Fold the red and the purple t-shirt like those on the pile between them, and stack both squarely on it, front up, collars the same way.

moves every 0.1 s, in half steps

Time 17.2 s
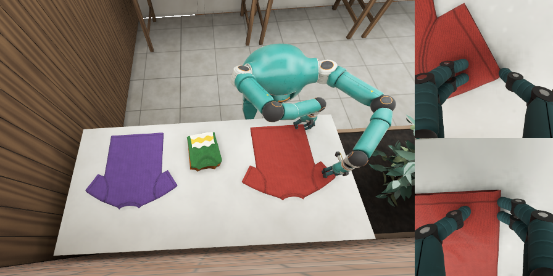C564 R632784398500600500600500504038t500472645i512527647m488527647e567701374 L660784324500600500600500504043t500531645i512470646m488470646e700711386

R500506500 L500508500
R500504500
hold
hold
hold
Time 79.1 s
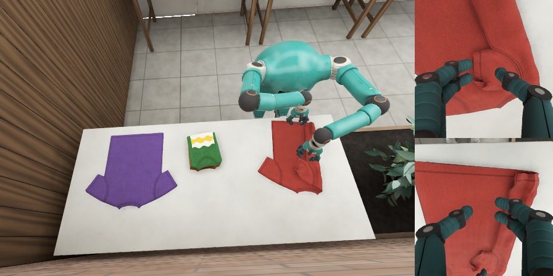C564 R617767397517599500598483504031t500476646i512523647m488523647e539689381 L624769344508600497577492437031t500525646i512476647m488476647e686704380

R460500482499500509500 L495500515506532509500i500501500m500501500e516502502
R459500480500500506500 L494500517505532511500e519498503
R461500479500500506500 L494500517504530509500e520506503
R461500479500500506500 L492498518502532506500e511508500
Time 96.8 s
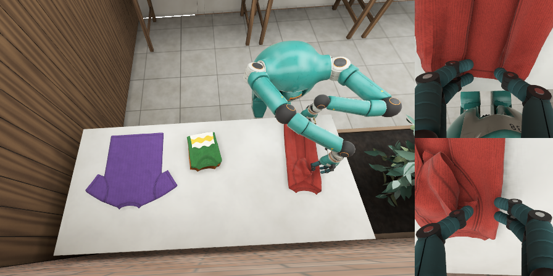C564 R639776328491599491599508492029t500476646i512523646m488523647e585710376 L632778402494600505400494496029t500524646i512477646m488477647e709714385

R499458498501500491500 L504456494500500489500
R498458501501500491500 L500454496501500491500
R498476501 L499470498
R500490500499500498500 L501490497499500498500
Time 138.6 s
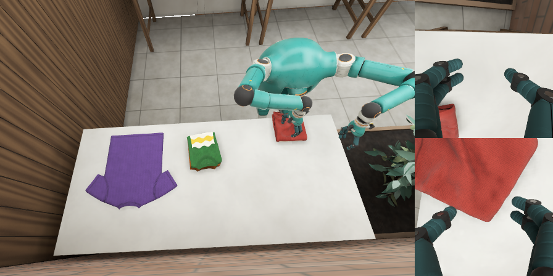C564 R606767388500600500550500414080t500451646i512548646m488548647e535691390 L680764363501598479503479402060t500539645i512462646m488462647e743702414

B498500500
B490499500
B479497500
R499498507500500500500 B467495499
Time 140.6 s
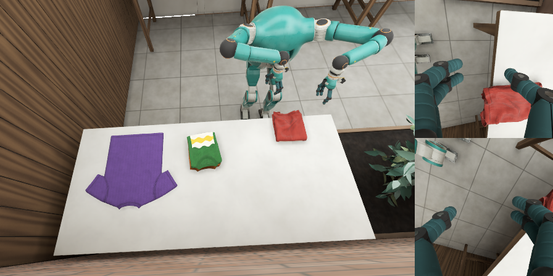C564 R592767463500600500550500413080t500451646i512548646m488548647e521691465 L666764436501598479502479402060t500539645i512462646m488462647e730702487

hold
hold
hold
hold
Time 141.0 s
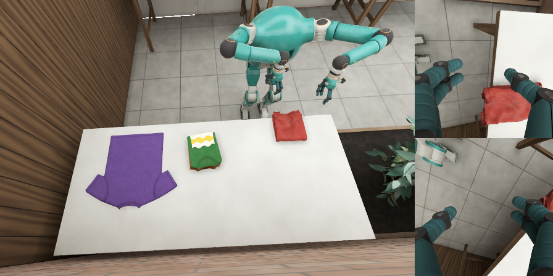C564 R592767463500600500550500413080t500451646i512548646m488548647e521691465 L666764437501598479502479402060t500539645i512462646m488462647e730702487

R495500489498486501500t500501500i500499500m500499500 L497500499498500501500t500501500
R494500479494472502500m500500499 L492500497496500500500i500499500m500499500
R492500475495468504500t500505500i500496500m500497500 L490500497494500500500
R492500475495468504500t500502500i500499500m500499500 L490500497494500500500t500502500i500498500m500498500
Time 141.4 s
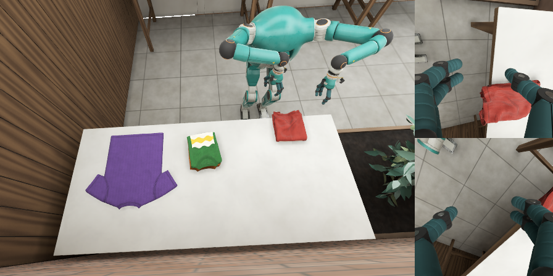C564 R591767459498600497565499424076t500453646i512546646m488547646e520692464 L664764436501597476502476403061t500540645i512461646m488462647e729702487

R492502475494466502500t500504500i500497500m500496500 L492502497494498500500
R493502477494466502500t500498500i500499500m500499500 L490502497494500500500m500498500
R494502479495468504500t500502500i500496500m500497500 L488502498496500500500
R494500479493468505500t500499500i500499500m500499500 L490502497496500500500t500501500i500499500
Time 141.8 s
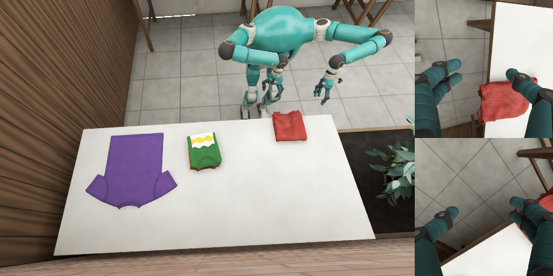C564 R589768454498600492582497443073t500454646i512544646m488544646e519694464 L662764435501596472503472404064t500541645i512460646m488460647e728702486

R494500479494468502500i500501500m500501500 L490502497494500500500m500499500
R494502479494468502500t500501500i500501500m500501500e493502503 L490502497494498500500t500502500i500498500m500499500
R494502479495468504500t500501500m500500501e494500502 L488502498496498500500
R494502479495468504500i500499500m500499500e494500502 L489502500496500500500i500498500m500498500
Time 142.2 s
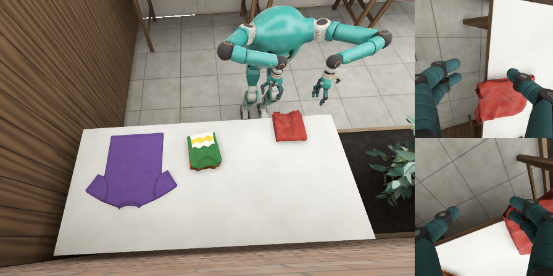C564 R588768449498599488594497465073t500455646i512544646m488545647e518694465 L660764435501595468504468405067t500543645i512459646m488459647e727703484

R492502481494468502500 L489502500494500500500
R493502483494466502500m500500499 L489502500494500500500t500501500m500498500
R493502483495466504500t500504500i500497500m500498500 L489504500496500500500i500499500
R495502483493468505500t500501500i500499500m500499500 L489502500494500500500
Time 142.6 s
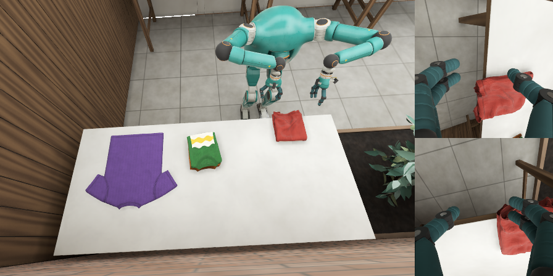C564 R587768445500599484600498490069t500456646i512543646m488543646e515696465 L657765435501593464504464407069t500543645i512458646m488457647e726703483

R495502483490468506500 L489502500491500499500
R496502484487468510500 L489504500489500500500
R494502485486468512500 L488504503489500500500
R496502484486468514500 L488504503489500500500
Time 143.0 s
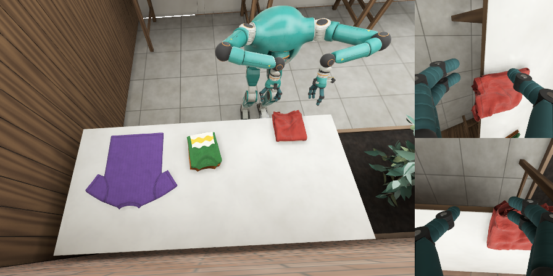C564 R585769441498597474599506515070t500456646i512543646m488543646e515696465 L655765435501590456504456410069t500543645i512458646m488457647e725703482

R496502484486470514500 L488504503488500498500
R494502485486470512500 L488504503488500498500
R494502485484468513500e497494503 L488504503489500500500
R494504485484468513500e495494504 L488506503487500501500
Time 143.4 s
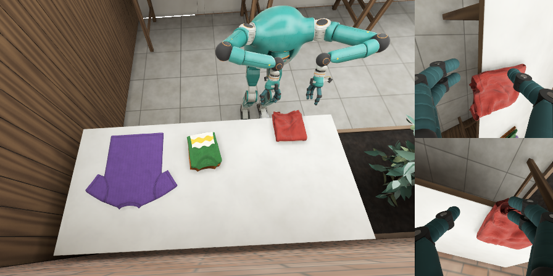C564 R584770437496593463591518537070t500456646i512543646m488543646e515696465 L652766435502586449503449414069t500543645i512458646m488457647e724704480

R497504486486468512500 L486506503487500501500
R495504489486468512500 L486506502489500500500
R496504491486468512500 L486508502488500498500
R497504493486468512500 L486508503488500498500
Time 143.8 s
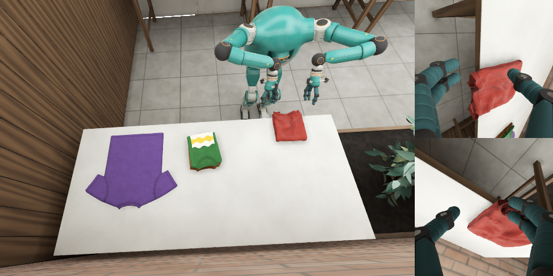C564 R584770435499588452577531555070t500456646i512543646m488543646e514696466 L649768435503581441503441420069t500543645i512458646m488457647e721706477

R498504494486468512500 L484508504489500500500
R498506496484470513500 L484508504487500501500
R501508502481474516500 L483510505485500500500e475508480
R506510504479480517500 L478512505482500499500
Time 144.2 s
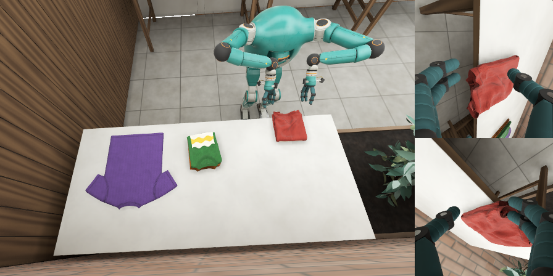C564 R583772434501581441560547565070t500456646i512543646m488543646e513697466 L646769436503574432503432426069t500543645i512458646m488457647e718708473

R510512504477482518500 L476514505482500499500
R516514507477482518500 L475516508483500500500
R519516510477484518500 L473518509481500501500
R521516509476484516500 L471520509480500499500
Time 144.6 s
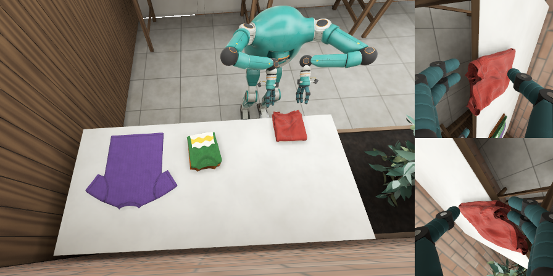C564 R587775435500570428544565563070t500456646i512543646m488543646e522700461 L640773437503563423502423437069t500543645i512457646m488457647e710714467

R521518509476482516500 L473520509480500499500
R521518509477482518500e557518475 L475520508480498499500
R521518509477482518500e557518477 L479522506482498499500
R519518510476484516500e558524479 L481520508482500499500
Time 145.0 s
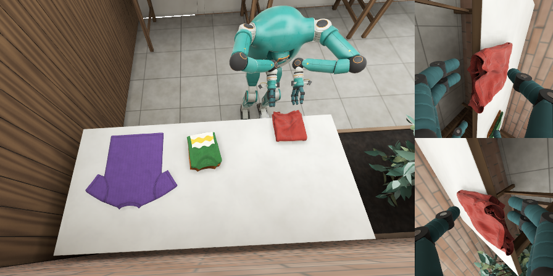C564 R591778437502556417526580555070t500456646i512543646m488543646e534704455 L635777438504551414502414449069t500543645i512457646m488457647e699722461

R516518508478488515500 L483520507482500499500
R515518509480492515500 L487522505483500500500
R515518509480494515500 L489520505485500500500e464526491
R516518507480494515500 L488522507485500500500e452510487
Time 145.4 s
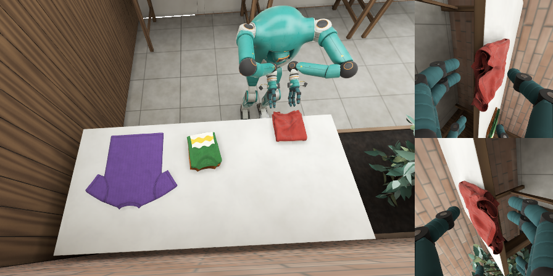C564 R594781438503544410514589544070t500456646i512543646m488543646e547711452 L632780440504541409501409459069t500543645i512457646m488457647e690729458

R514518507481494512500 L481526512487502501500e412470484
R514520507481494512500e561532497 L489526509487500499500e373422485
R515522509480494515500e595506507 L495522504487498499500e357420498
R515520509482494514500e624480519 L501518502487496499500e369446512
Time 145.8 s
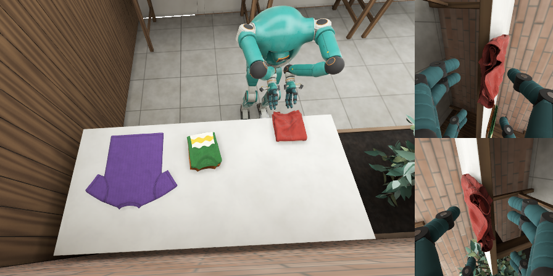C564 R597785439504529404501596529070t500456646i512543646m488543646e563717451 L629785441503529404501404471069t500543645i512457646m488457647e666717456

R510508504488496507500e587478519 L504510500491498499500e421476513
Le474494506
hold
hold
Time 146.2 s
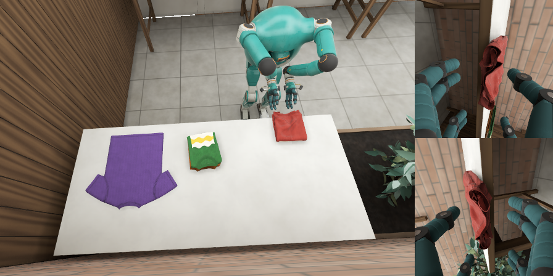C564 R598786439504525403499597525070t500456646i512543646m488543646e574714454 L630786441503526403501403474069t500543645i512457646m488457647e656714457

R498500486t500501500i500499500m500499500 L502500484m500501500
R498498468 L505498470t500499500i500501500
R498496462t500505500i500496500m500496500 L505496464
R499496466t500501500i500499500m500499500 L504496466500500500500
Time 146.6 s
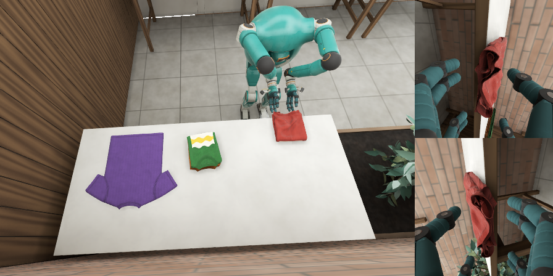C564 R597786433504526403499597526065t500459646i512541646m488541646e571711454 L631786434504526404501403474068t500543645i512458646m488458647e659711457

R498496468t500506500i500495500m500495500 L504496468t500495500i500504500m500504500
R498498468t500499500i500499500m500499500 L505498470t500498500i500502500m500502500
R499496470t500499500 L503498471t500494500i500505500m500504500
R498496473t500499500 L504498473t500499500i500501500m500501500
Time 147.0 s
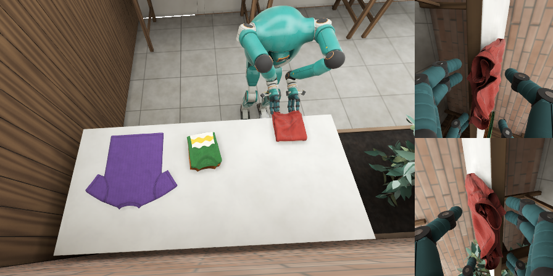C564 R597785427504526403499597526063t500459646i512539646m488539646e568708453 L631785428504526404501403474060t500539645i512461646m488461647e662708457

R498498475 L504498477t500501500
R500498478i500499500m500499500 L503498480t500502500
R500498483t500501500 L502498484t500501500
R498498486 L503498486t500499500i500501500m500501500e499490503
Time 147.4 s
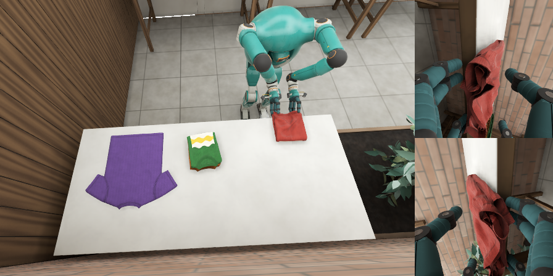C564 R597785422504526404499597526062t500460646i512539646m488539646e566706454 L632785424504526404501403474061t500540645i512461646m488461647e664707458

R498498490t500505500i500496500m500496500 L503498490
R498500494t500501500i500499500m500499500 L500500494
R499500498
Ri500501500 L500500500
Rt500501500i500499500m500499500 Lt500498500i500502500m500503500
Rt500506500i500496500m500496500 Lt500495500i500503500m500504500
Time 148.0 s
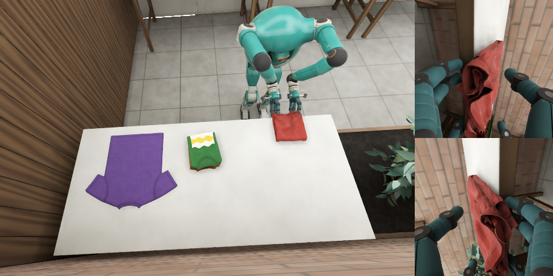C564 R596785421504526404500597526059t500461646i512537646m488537647e565706454 L632785423504526404501403474059t500539645i512462646m488462647e663705458

Rt500502500i500498500m500498500 Lt500498500i500502500m500502500
Rt500507499i500494500m500495500 Lt500493499i500505499m500505499
Rt500501500i500497500m500498500 Lt500498500i500503500m500503500
Rt500505500i500496500m500497500 Lt500496500i500503500m500503500
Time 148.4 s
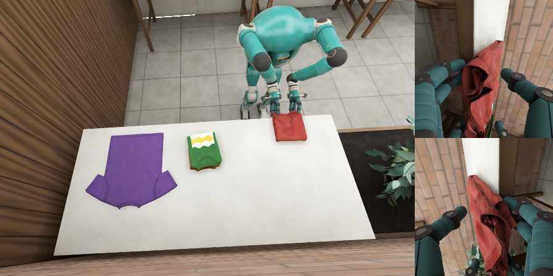C564 R596785421504526404500597526050t500467645i512534647m488533647e565706454 L632784423504526404501403474049t500533645i512467646m488467646e663705458

Rt500501500m500497500 Lt500499501i500502501m500503501
Rt500504499i500496499 Lt500497500i500502500m500502500
R501498497t500509498i500492499m500492499 Lt500491498i500507499m500507499
Rt500514497i500489498m500488498 L500498500t500499500i500501500m500501500
R499498498498500501500t500516496i500487498m500485497 Lt500494499i500505500m500506499
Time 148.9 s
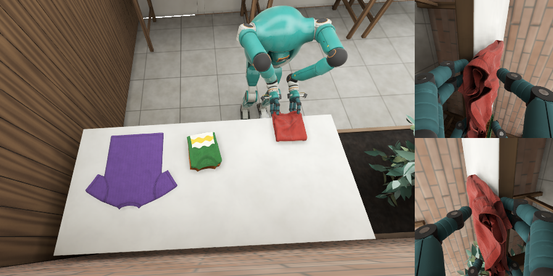C564 R597785422504527404500596527035t500476644i512528646m488528646e565705454 L632784423504526404501403474038t500527644i512471646m488472646e664705458

Rt500494502i500500501m500500501 Lt500502501i500501501m500500501
Rt500489503i500504502
Rt500491503i500503502m500504502 Lt500500501i500502500m500501500
R500502496t500498501i500503502 Lt500496499i500503499m500504499
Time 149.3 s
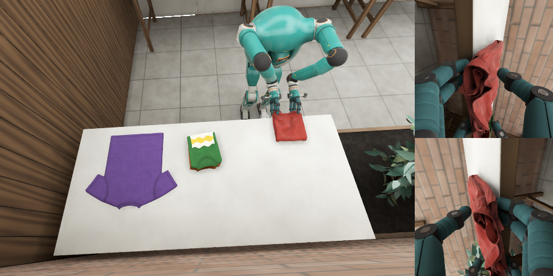C564 R596784422504526403499597526034t500473645i512525646m488524646e565705454 L632784423504526404501403474038t500528645i512473647m488472647e664705458

Rt500503500i500499501m500500501 Lt500497500i500503500m500504500
Rt500504499i500499500m500498500 Lt500497500i500502500m500502500
Rt500510497i500493499m500493498 Lt500492498i500507499m500506499
Rt500516495i500488497m500488497 Lt500498500i500502500m500502500
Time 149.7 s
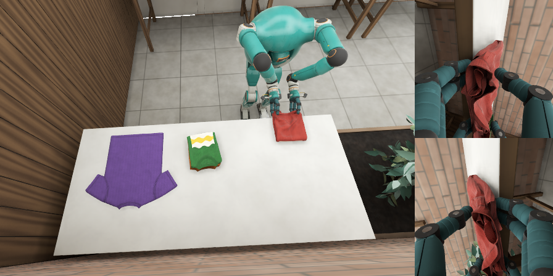C564 R596784422504526404499597526028t500477644i512523646m488521646e565705454 L632784423504526404501403474029t500523645i512477646m488477646e664705458

Rt500512496i500490498m500490497 Lt500494499i500505499m500506499
Rt500510497i500488497m500491498 Lt500501501i500499500m500500501
Rt500505499i500493499 Lt500495499i500504499m500504499
Rt500501501i500497500m500498500 Lt500502501i500500501m500500501
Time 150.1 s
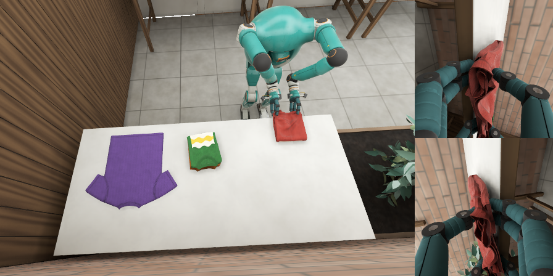C564 R596784421504526403499597526006t500489641i512512644m488512644e565705454 L632784423504526404501403474021t500518644i512480645m488481646e664705458

R500500500t500500502i500499501m500499501 Lt500500501i500502501m500502500
Rt500499502i500500501m500500501 L499500498t500500501i500500501
Rt500498501i500501501 Lt500493498i500505499m500506499
Rm500499501 Lt500486495i500510497m500511497
Rt500499501 L501498497
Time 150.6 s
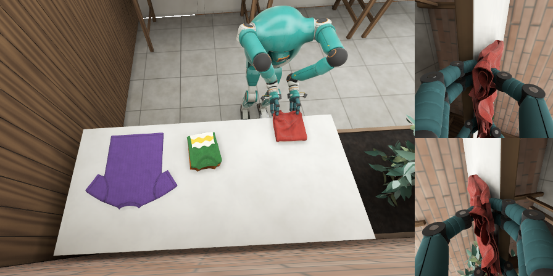C564 R596784421504526403499597526010t500486644i512514645m488513646e565705454 L632784423504526404501403474006t500510642i512486645m488487645e664705458

R499498498t500499501m500500501 Lt500488495i500511496m500511496
Rt500498501i500501501m500502500 Lt500492497i500507498
Rt500498501i500502501m500503500 L500500500t500495499i500505499m500505499
Rt500501501i500499501m500500501 Lt500494498m500506498
R502500499t500505498i500497499m500495499 L499500498t500491496i500508497m500509497
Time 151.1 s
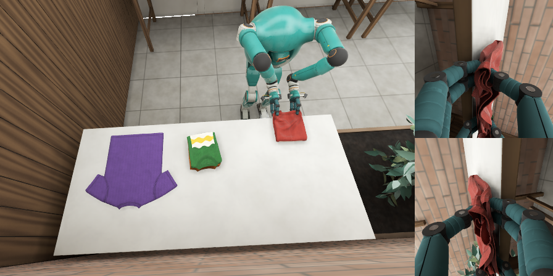C564 R596784421504526403499597526014t500484645i512515646m488515646e565705454 L632784422504526404501403474003t500509642i512488645m488489645e664705458

R501500497t500512495i500491497m500489497 Lt500490496
Rt500516493i500488495m500486494
Rt500511495i500491497m500490496 Li500508497
Rt500511495i500491497m500490496
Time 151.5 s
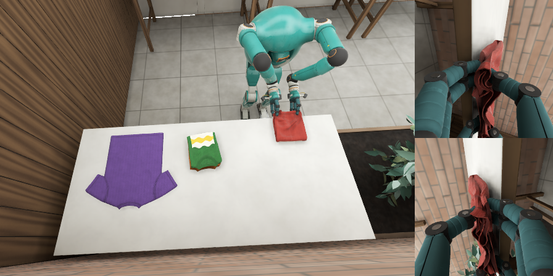C564 R597784421504526403499597526003t500490644i512510645m488510646e565705454 L632784422504526404501403474002t500508643i512488645m488489645e664705458

Rt500512495m500489496 Lt500489495i500509497m500510496
Ri500490496
Rt500513494 L501500497
Rm500488495 Li500510496
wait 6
R499486498507500501500e494472507 L500486500506500500500
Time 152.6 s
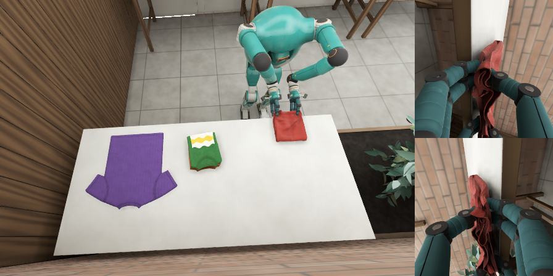C564 R596784421504526403499597526003t500490644i512510645m488510646e565705454 L633784422504526404501403474002t500508643i512489645m488489645e664705458

R500474496513500501500 L499474498511500500500
R500468494515500500500e463454511 L499468498513500501500
R498470494515500500500e444468505 L500470496516500502500e546460514
R497468493515500500500e436474507 L501468493515502500500m500511496e557468514
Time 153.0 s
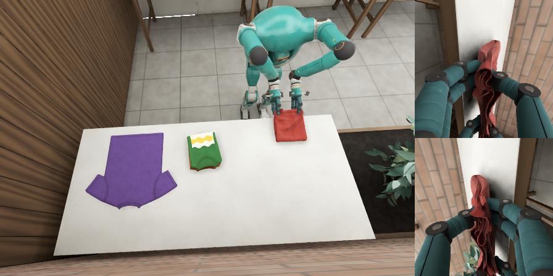C564 R596779420504534406499594534003t500490644i512510645m488510646e557696456 L633779421504534406502406466002t500508643i512489645m488489645e670696460

R498468490514500503500e439478510 L501470493515502500500e547468515
R498468490514500503500 L499470492515500500500
R498470490515500500500 L501470491515500500500
R500470489515500500500 L500468489515500500500e538472519
